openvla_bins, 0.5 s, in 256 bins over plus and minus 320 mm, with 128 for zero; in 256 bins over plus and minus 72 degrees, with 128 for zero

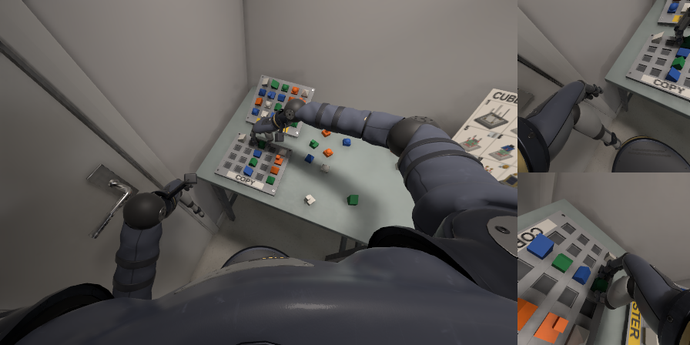R 13 -121 771, 0 49 87, -93 -31 17, 23, tips 15 27 124, 24 66 125, 6 65 125, -10 43 56, -22 42 51. L -204 86 591, 33 45 83, 52 65 -55, 96, tips 15 12 123, 21 -106 124, 4 -106 125, -13 -107 122, -28 -104 102. Base. Camera 653, 0 -48 -88

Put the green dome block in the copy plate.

128 129 131 128 128 128 60 127 121 130 128 132 129 128 131 129 128 128 128 128 128 128 128 128 128 128 128 128 255 128 128 128 128 128 128 128 128 128 128 128 128 128 128 128 128 128 128
